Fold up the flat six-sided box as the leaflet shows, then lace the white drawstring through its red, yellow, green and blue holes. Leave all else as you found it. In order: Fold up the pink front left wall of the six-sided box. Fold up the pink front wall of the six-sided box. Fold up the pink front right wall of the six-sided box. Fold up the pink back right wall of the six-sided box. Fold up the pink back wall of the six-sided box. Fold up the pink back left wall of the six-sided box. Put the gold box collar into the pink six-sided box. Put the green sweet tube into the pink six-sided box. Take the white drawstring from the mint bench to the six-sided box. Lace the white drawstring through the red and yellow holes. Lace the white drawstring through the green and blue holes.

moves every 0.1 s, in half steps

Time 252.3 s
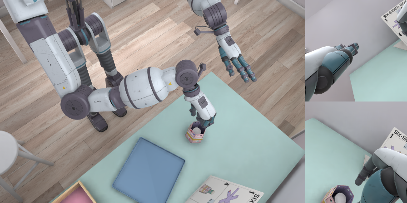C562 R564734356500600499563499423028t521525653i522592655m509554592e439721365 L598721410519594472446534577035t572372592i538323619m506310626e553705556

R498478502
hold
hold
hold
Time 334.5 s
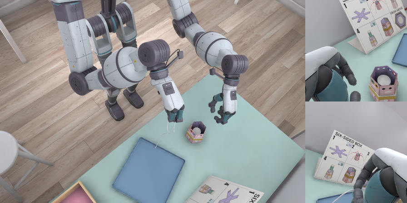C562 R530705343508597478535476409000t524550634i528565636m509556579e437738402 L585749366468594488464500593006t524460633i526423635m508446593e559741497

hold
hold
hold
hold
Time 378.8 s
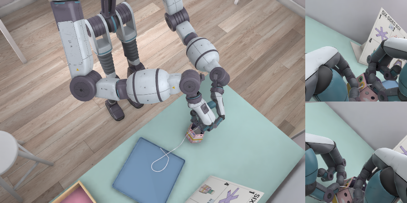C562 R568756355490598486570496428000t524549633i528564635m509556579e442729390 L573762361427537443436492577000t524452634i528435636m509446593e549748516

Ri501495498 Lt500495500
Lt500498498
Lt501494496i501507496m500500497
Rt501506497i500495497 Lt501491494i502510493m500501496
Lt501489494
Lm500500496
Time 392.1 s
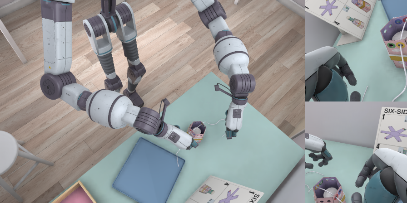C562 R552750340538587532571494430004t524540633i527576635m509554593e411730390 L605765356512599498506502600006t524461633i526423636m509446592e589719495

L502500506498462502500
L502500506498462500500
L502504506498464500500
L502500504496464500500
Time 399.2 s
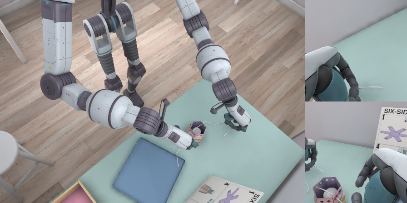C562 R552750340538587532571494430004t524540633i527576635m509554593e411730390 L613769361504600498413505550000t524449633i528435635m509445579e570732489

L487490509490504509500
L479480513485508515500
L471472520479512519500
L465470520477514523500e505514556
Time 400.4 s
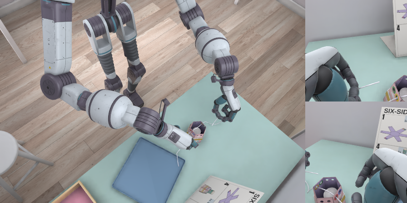C562 R552750340538587532571494430004t524540633i527576635m509554593e411730390 L592757368466588467425496566000t524449633i528435635m509445579e568739512

L482502501
hold
hold
hold
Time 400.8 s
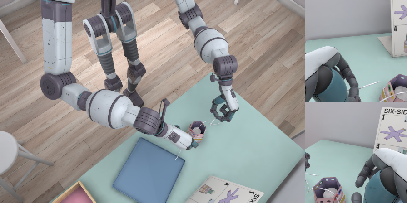C562 R552750340538587532571494430004t524540633i527576635m509554593e411730390 L591757367465587466425496566000t524449633i528435635m509445579e566740513

hold
hold
hold
hold
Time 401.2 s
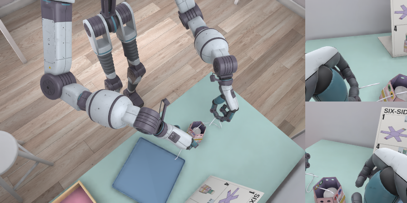C562 R552750340538587532571494430004t524540633i527576635m509554593e411730390 L591757368465587466425496566000t524449633i528435635m509445579e566740513

hold
hold
hold
hold
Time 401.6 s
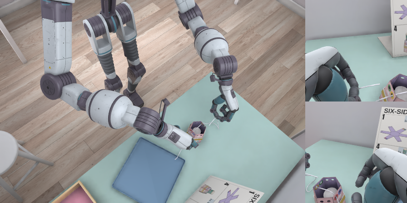C562 R552750340538587532571494430004t524540633i527576635m509554593e411730390 L591758368465587466425496566000t524449633i528435635m509445579e566740513

hold
hold
L494502500498504502500
L488504499496506502500
L484506499496506504500
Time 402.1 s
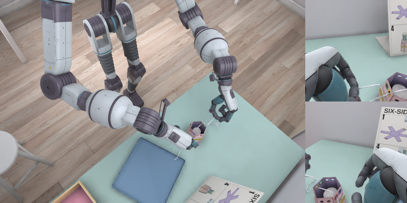C562 R552750340538587532571494430004t524540633i527576635m509554593e411730390 L589758367463586466427496568000t524449633i528435634m509445579e566740514

L486504497496506504500
L492502498
hold
hold
L500500500
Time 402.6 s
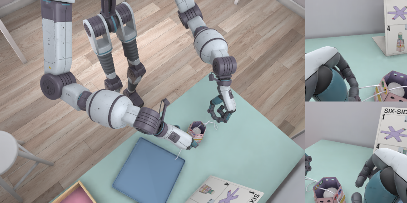C562 R552750340538587532571494430004t524540633i527576635m509554593e411730390 L587758367461585466429496570000t524449633i528435634m509445579e566740514

hold
L500500498
L500498496
L498498494
L498500494
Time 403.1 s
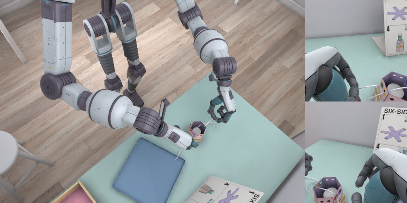C562 R552750340538587532571494430004t524540633i527576635m509554593e411730390 L587758366461585466429496570000t524450633i528435634m509445579e566740514

L496500494
L494500494
L492500494
L492500494
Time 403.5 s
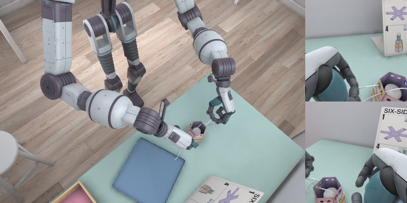C562 R552750340538587532571494430004t524540633i527576635m509554593e411730390 L586758365461585466429496570000t524450633i528435634m509445579e565740512

L492500494
L494500494
L496502496
hold
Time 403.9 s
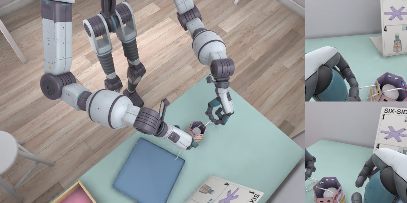C562 R552750340538587532571494430004t524540633i527576635m509554593e411730390 L584758364461585466429496570000t524450633i528435634m509445579e565741511

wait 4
L498500500
L498500498
L494502494500502502500
L491502490498502502500
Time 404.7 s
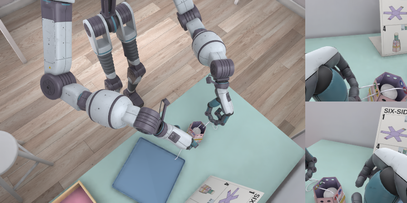C562 R552750340538587532571494430004t524540633i527576635m509554593e411730390 L583759363460585466429495571000t524450633i528435634m509445579e564741511

L489504489496500506500
L487508489493500510500
L485508487489500515500
L485508487487498517500
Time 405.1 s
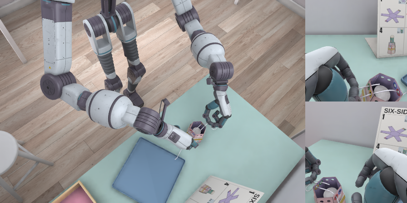C562 R552750340538587532571494430004t524540633i527576635m509554593e411730390 L580760360453579461430493571000t524450633i528435634m509445579e562742510

L489508489485498519500
L492510492487500517500
L494506494491500513500
L496504496494500508500
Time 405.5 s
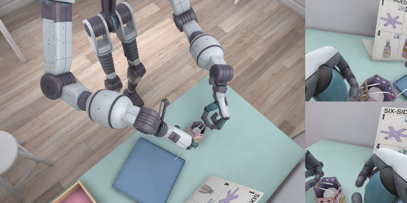C562 R552750340538587532571494430004t524540633i527576635m509554593e411730390 L578761358445570455430491571000t524450633i528435634m509445579e559744511

L498502498496500504500
hold
hold
L500502500500502500500
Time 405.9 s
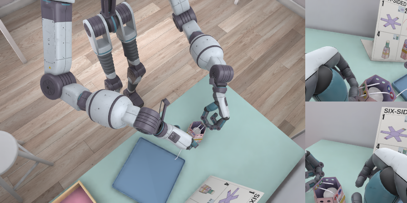C562 R552750340538587532571494430004t524540633i527576635m509554593e411730390 L578761358444569454431491572000t524450633i528435634m509445579e559744511

L502504498498506502500
L504506496496510506500
L504508496494512508500
L504506496494510508500
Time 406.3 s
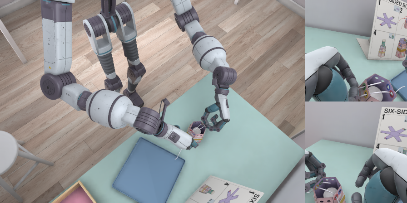C562 R552750340538587532571494430004t524540633i527576635m509554593e411730390 L578762358438565457437491577000t524450633i528435634m509445579e561742511

L504506498494508508500
hold
hold
hold
L500500500
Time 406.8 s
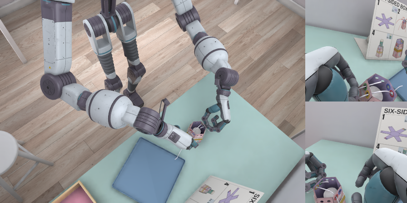C562 R552750340538587532571494430004t524540633i527576635m509554593e411730390 L578763357435563457439490579000t524450633i528435634m509445579e563742510

R502500502
R513500511498502502500 L502502498500504502500
R525502521496504504500 L504502496498506504500
R532502526496504506500 L506502496496506504500
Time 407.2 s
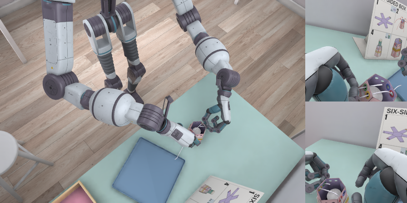C562 R555750343537588530570495429004t524540633i527576635m509554593e413731391 L579763357433561459441490580000t524450633i528435634m509445579e563741509

R530502524494506506500 L504504498496506504500e514492495
R530502526494506506500
R530502526496504506500
R530502526496504506500
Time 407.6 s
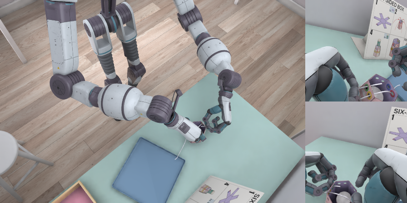C562 R561751348534590526568496427004t524540633i527576635m509554593e420733393 L579763357431560459443490582000t524450633i528435634m509445579e565740509

R530502526494506506500
R532502526494506506500
R529502522496504506500
R517500513
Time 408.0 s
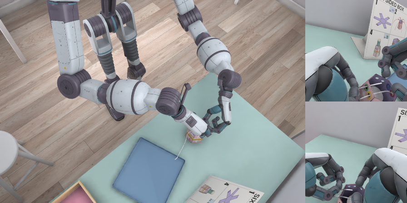C562 R567751353531592522565496424004t524540633i527576635m509554593e427735395 L579763357431560459443490582000t524450633i528435634m509445579e565740509

hold
hold
hold
R500500500
hold
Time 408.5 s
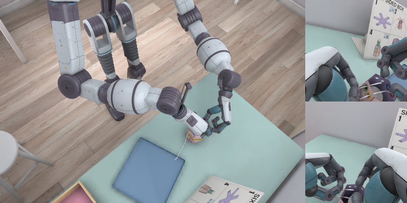C562 R567751353531592522565496424004t524540633i527576635m509554593e427735395 L579763357431560459443490582000t524449633i528435634m509445579e565740509

R502504502498502502500
R506508502
R508510504498502502500
R508510504498502504500
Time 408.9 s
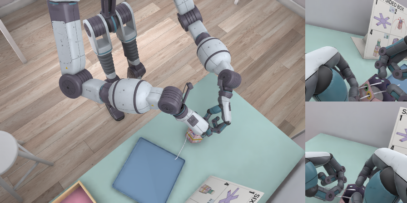C562 R568752353530593521565496424004t524540633i527576635m509554593e429735396 L579763357431560459443490582000t524449633i528435634m509445579e565740509

R508510506498502504500
R508510506498502504500
R506510504
R504504502500502500500
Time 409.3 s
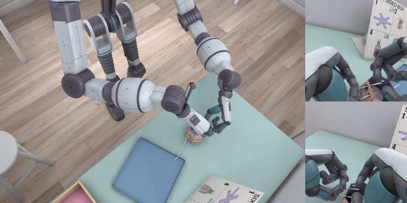C562 R570755354528594520564497423004t524540633i527576635m509554593e431735397 L579763357431560459443490582000t524449633i528435635m509445579e565740509

hold
hold
Rt500503500i500497500
Rt499505500i500495500
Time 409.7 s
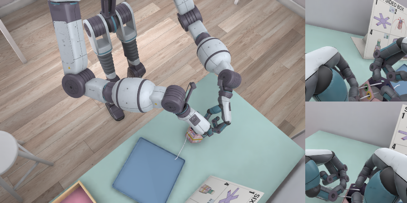C562 R570755354528594520563497422002t524542633i527574635m509554593e431736397 L579763357431560459443490582000t524449633i528435635m509445579e565740509

hold
Rt500504500i501495500
Rt500503500i500495500
Rt500503500i500495500
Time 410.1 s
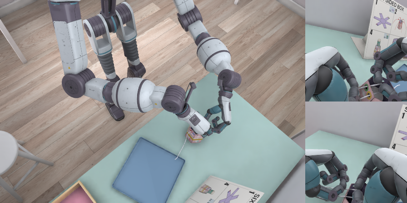C562 R570755354528594519563497422000t524546633i527568636m509554593e431736397 L579763357431560459443490582000t524449633i528435635m509445579e565740509

Rt500504500i500495500
Rt501504500i501495499
Rt500505500i501495499
Rt500502499i500499499
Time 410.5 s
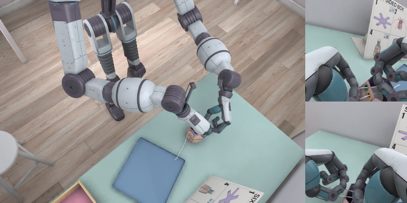C562 R570755354528594519563497422000t524549634i528566636m509554593e431736397 L579763357431560459443490582000t524449633i528435635m509445579e565740509

Rt500504498i500496498m500500499
Rt501507496i501493496m500500496
Rt501509495i502490495
Rt501509495m500500496
Rm500500496
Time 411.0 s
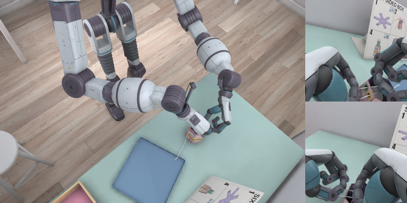C562 R570755354528594519563497422000t524549634i528564636m509554588e431736397 L579763357431560459443490582000t524449633i528435635m509445579e565740509

Rm500500496
Ri502491495m500500496
Rm500500496
Rm500500496
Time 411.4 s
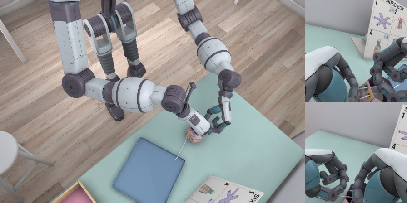C562 R570755354528594519563497422000t525549634i530564636m509554583e431736397 L579763357431560459443490582000t524449633i528435635m509445579e565740509

Rm500500496
Rm500501497
hold
R498500500m500501499
R498498500
R498498498
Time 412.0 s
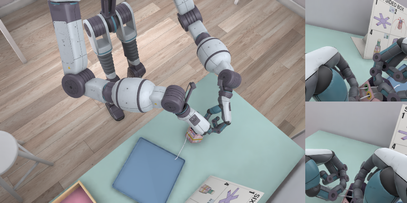C562 R570755354528594519563497422000t525549634i530564636m509555579e431736397 L579763357431560459443490582000t524450633i528435635m509445579e565740509

R500500500 L500500500
Rt500510495
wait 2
Ri500491494
hold
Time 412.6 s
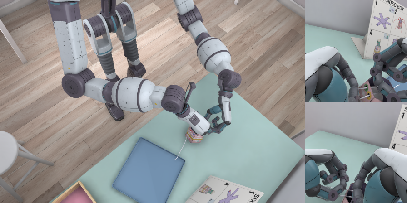C562 R570755354528594519563497422000t525549634i529564636m509556579e431736397 L579763357431560459443490582000t524449633i528435635m509445579e565740509

hold
Lt502490494i502509494m500500501
Lt500499498i500500498m500501507
Lt500507500i499492500m500500507
Lt499509501i498490501m500502510
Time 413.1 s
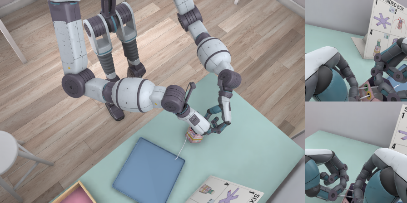C562 R570755354528594519563497422000t525549634i528564636m509556579e431736397 L579763357431560459443490582000t524451632i528433634m509445585e565740509

Lt500509501i499491502m500502506
Lt500504501i499496501m499500506
Li500499500
hold
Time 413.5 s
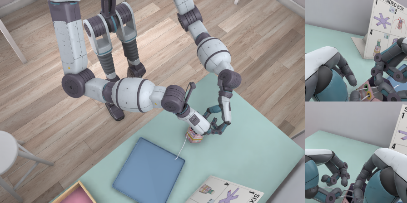C562 R570755354528594519563497422000t525549634i528564636m509556579e431736397 L579763357431560459443490582003t524459633i527425635m508446592e565740509

L506492504t500501500i500499500
L513482509t500500499i500499500
R498496496504504496500 L515476511502500496500t500502500i500499500
R492492494509508489500 L509478510505498490500i500499500
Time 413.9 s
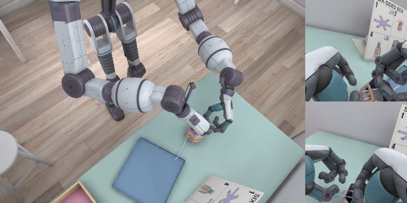C562 R570754354530593520562497422000t525549634i528564636m509556579e431736397 L581760358432561459443490582004t524459633i527424635m508446593e567739510

R485490491515510481500 L502476506509496481500
R481488487519512477500 L494472502515494475500
R477490485521514477500 L492468500516494469500
R477490483521516475500 L492468500516494467500
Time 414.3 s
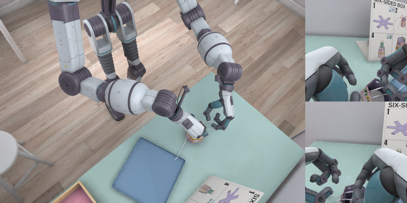C562 R567751352545585528555499416000t525549634i528564636m509556579e425739402 L581755359445575463438494578006t524460633i527423635m508446593e569738510

R473492482521516475500 L492472500516494467500
R469492478521514477500 L492472500516494467500
R464492472519514477500 L488474499516494469500t500501500i500499500
R462494468519514477500 L486478495516494473500
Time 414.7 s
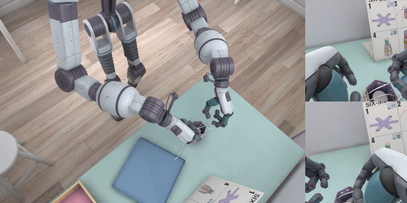C562 R561749347562570534545503411000t524549634i528564636m509556579e419742408 L580750360466589470434500575006t524461633i527423635m508446593e571736506

R460496470519514477500 L477482485511496481500
R462494470519514477500 L465482476
R467496476519514479500 L456486471502500498500
R473496480515512481500 L454488467
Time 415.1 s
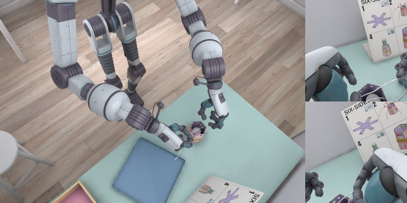C562 R553747341576554536537509408000t524549634i528564636m509556579e413744414 L574746356474593473432502573007t524461633i527422635m508446593e568736499

R483498487509508487500 L454492467
R494500494 L458492468
R500500498500500500500 L473494478
hold
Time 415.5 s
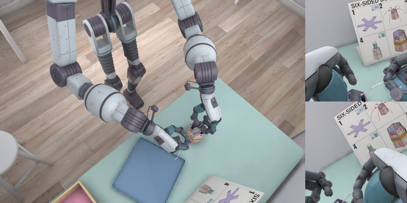C562 R551746339580548535534511407000t524549634i528564636m509556579e411745416 L565744349474593474432502573007t524461633i527422635m508446593e564736492

R500500502 L498500500
hold
hold
hold
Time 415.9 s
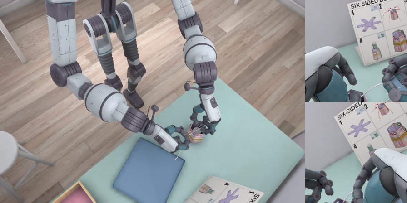C562 R551746340580549535534511407000t524549634i528564636m509556579e411745416 L565744349474593474432502573007t524461633i527422635m508446593e564736492

hold
hold
hold
hold
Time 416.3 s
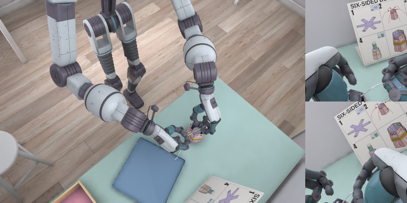C562 R551746339580549535535511407000t524549634i528564636m509556579e411745416 L565744349474593474432502574007t524461633i527422635m508446593e564736492

hold
hold
hold
hold
